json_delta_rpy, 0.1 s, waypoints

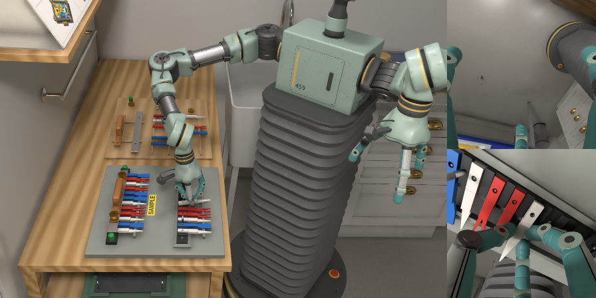R 481 -177 853, -5 19 -98, -78 -62 -8, 12, tips 0 -16 147, 10 8 145, -10 8 145. L 511 367 1260, 0 0 -100, 0 -100 0, 142, tips 0 82 147, 71 -41 147, -71 -41 147. Base. Camera 1352 494 1818, -69 -45 -57, -59 81 7

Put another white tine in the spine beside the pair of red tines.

{"right": {"position": {"x": 0.2, "y": 0.0, "z": -3.6}, "rotation": {"roll": -0.2, "pitch": 0.4, "yaw": 0.0}, "grip": 0.00, "thumb": {"thumb_x": 0.0, "thumb_y": 6.0, "thumb_z": -2.3}, "index": {"index_x": -0.9, "index_y": -3.1, "index_z": -1.0}, "middle": {"middle_x": 0.6, "middle_y": -2.7, "middle_z": -1.4}}, "left": {"position": {"x": 0.4, "y": 0.7, "z": -0.4}}, "base": {"forward": -0.1, "left": -0.3, "turn_left": 0.0}}
